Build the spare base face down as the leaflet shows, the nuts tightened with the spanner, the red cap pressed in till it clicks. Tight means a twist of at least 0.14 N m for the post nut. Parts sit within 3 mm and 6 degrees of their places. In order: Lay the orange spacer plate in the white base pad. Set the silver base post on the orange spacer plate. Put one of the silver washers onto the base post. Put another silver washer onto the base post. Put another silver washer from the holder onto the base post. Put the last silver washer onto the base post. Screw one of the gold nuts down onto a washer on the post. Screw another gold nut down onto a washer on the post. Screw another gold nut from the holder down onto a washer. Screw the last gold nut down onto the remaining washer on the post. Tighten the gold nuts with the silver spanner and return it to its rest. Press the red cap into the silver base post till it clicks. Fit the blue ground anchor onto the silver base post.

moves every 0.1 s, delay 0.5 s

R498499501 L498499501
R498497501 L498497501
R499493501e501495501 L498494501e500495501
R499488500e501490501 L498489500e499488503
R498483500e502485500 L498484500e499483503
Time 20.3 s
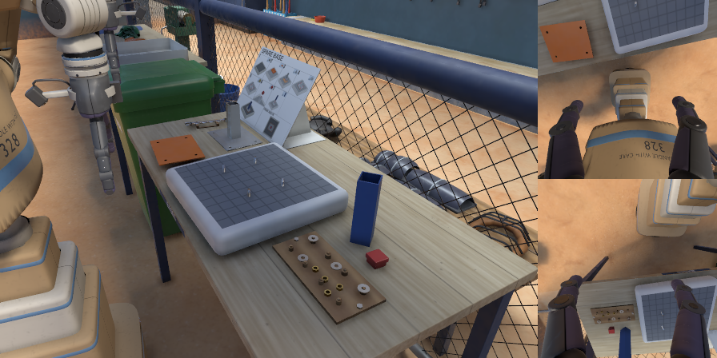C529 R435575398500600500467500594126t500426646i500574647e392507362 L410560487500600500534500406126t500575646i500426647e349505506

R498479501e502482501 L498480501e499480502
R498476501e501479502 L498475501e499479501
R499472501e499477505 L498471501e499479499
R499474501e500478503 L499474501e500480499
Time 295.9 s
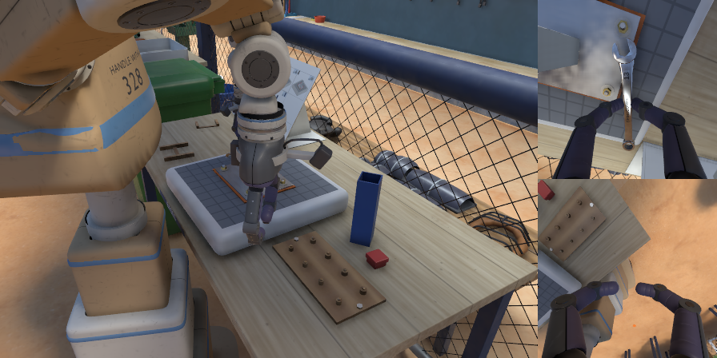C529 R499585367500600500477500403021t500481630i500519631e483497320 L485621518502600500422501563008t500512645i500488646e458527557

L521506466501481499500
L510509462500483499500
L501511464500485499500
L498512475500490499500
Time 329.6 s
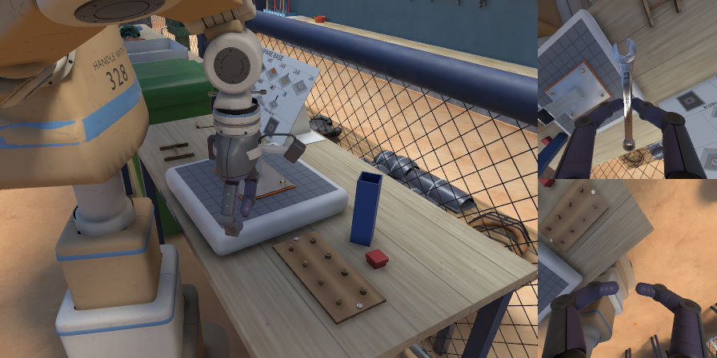C529 R491585371499600500477500403021t500481630i500519631e475497324 L474588536497600497499503600008t500513645i500489646e436500566

L482522539501496500500
L483521537501496500500
L482521538501497500500
L483520537501497500500
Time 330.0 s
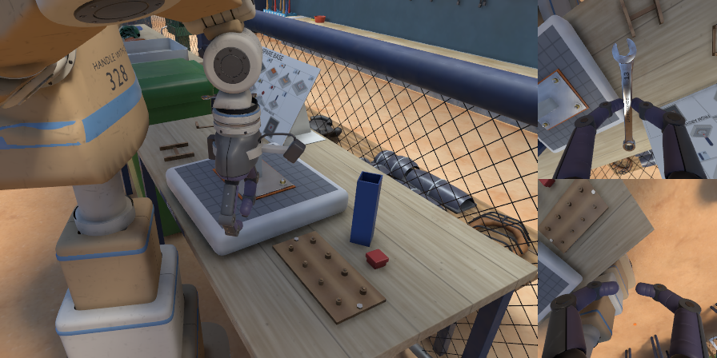C529 R491585371499600500477500403021t500481630i500519631e475497324 L467596554497600497494503600008t500513645i500489646e423508574

L482521538501496500500e490515502
L483521537501497500500e494514501
L482521538501497500500e497512501
L484520538501497500500e502510499
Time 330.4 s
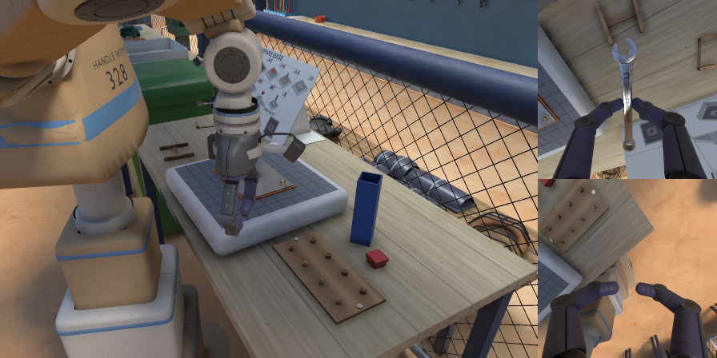C529 R491585372500600500477500403021t500481630i500519631e476497324 L459607571497600497489503599008t500513645i500489646e413517578

L484520537501496500500
L483521538501496500500
L483521538501497500500
L483520538501497500500
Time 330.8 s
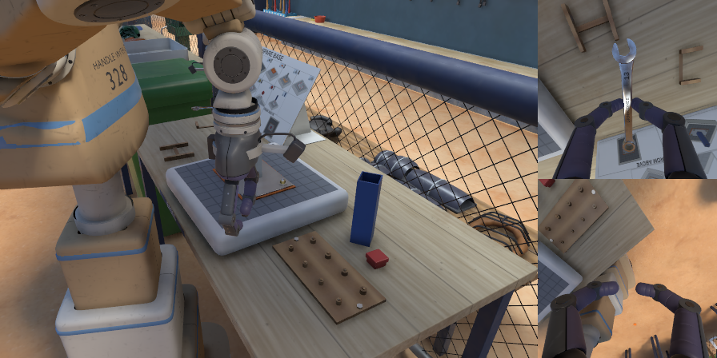C529 R491585372500600500477500403021t500481630i500519631e475497324 L451617588496600496484503599008t500513645i500489646e407523579

L483520537500497500500e529528491
L484521533501496499500e532541487
L486521528e529549481
L492519517e517543482
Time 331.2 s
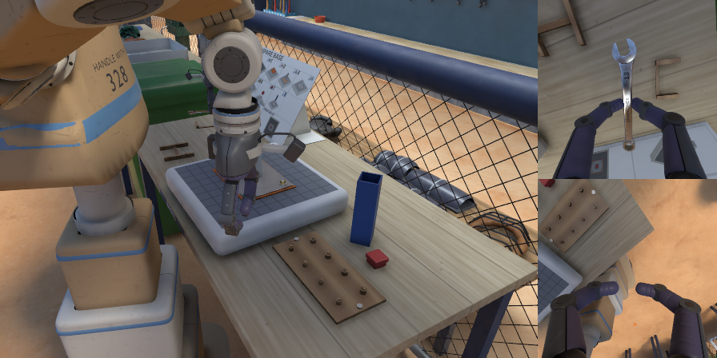C529 R491585372500600500477500403021t500481630i500519631e475497324 L444627605496600496478503598008t500513645i500489646e410527579

L499517506501500500500e505531488
L500513500e500517493
L500508499e498509497
L500503499e499504498
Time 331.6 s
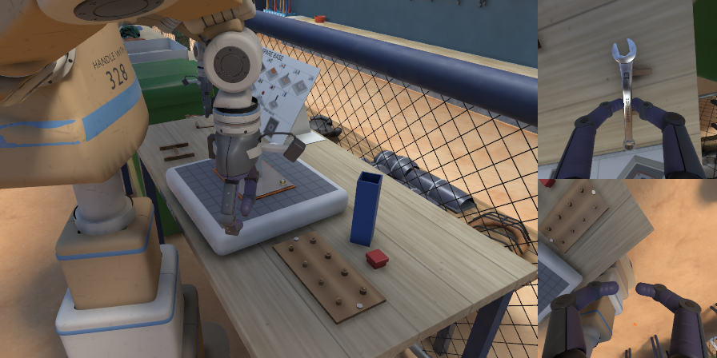C529 R491585372500600500477500403021t500481630i500519631e475497324 L436637620496600495473504596008t500513645i500489646e421539575

Le500502499
hold
hold
Lt500492497i500512495
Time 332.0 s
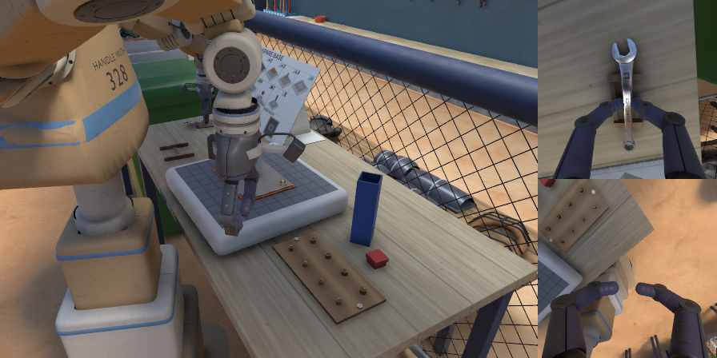C529 R491585372500600500477500403021t500481630i500519631e475497324 L435644624496600496473503596008t500513645i500489646e425553570

Lt500501500i500501500
Lt500502500i500498500
Lt500504500i500496500
Lt500504500
hold
Lt500501500i500497500
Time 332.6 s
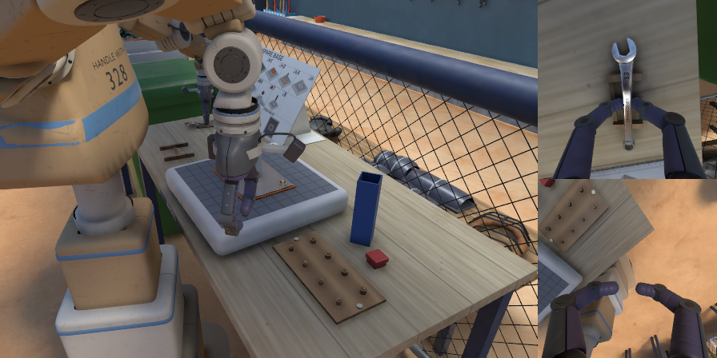C529 R491585372500600500477500403021t500481630i500519631e476497324 L435645624496600496473503596008t500513645i500488646e424553570

hold
L499491498t500501500
L500479498
L501472492500499500500e498465513
